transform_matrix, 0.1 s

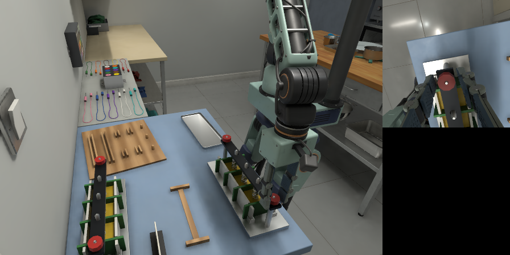R 296 407 123, 0 1 -100, 100 9 0, 40. Base. Camera 615 760 586, -25 -81 -53, -96 30 1
matrix: -0.085 0.996 0.003 0.296 0.996 0.085 0.014 0.407 0.013 0.004 -1.000 0.123; gripper: 0.040
base: 0.000 0.000 0.000

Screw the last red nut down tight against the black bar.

matrix: -0.523 0.853 -0.004 0.295 0.852 0.523 0.013 0.407 0.014 0.003 -1.000 0.123
